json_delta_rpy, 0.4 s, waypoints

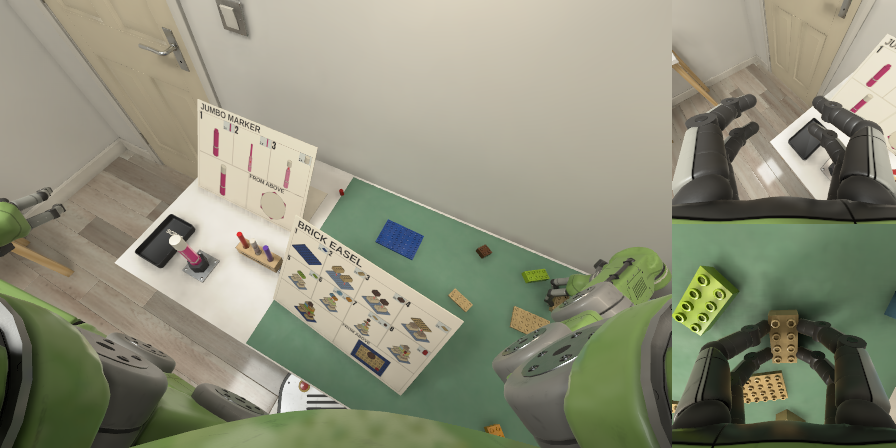R 333 -634 20, 0 0 -100, -57 -82 0, 25, tips 18 -21 145, 18 21 145, -18 21 145, -18 -20 145. L 436 620 357, 77 28 -57, 34 -94 0, 62, tips 18 39 147, 18 -39 147, -18 -39 147, -18 39 147. Base. Head 0 60. Camera 99 -1 869, 50 0 -87, 0 -100 0

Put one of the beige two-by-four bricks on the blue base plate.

{"right": {"position": {"x": 0.7, "y": -0.6, "z": 15.8}, "grip": 0.08, "thumb": {"thumb_x": 0.0, "thumb_y": 19.0, "thumb_z": -8.0}, "index": {"index_x": 0.0, "index_y": -29.0, "index_z": -13.0}, "middle": {"middle_x": 0.0, "middle_y": -29.0, "middle_z": -13.0}, "ring": {"ring_x": 0.0, "ring_y": 29.0, "ring_z": -13.0}}, "left": {"position": {"x": -0.1, "y": -0.1, "z": 0.0}, "thumb": {"thumb_x": 0.0, "thumb_y": 0.5, "thumb_z": -0.4}, "index": {"index_x": 0.0, "index_y": -0.2, "index_z": 0.0}, "middle": {"middle_x": 0.0, "middle_y": -0.2, "middle_z": 0.0}, "ring": {"ring_x": 0.0, "ring_y": 0.2, "ring_z": 0.0}}, "base": {"forward": 0.0, "left": 0.1, "turn_left": 0.0}}
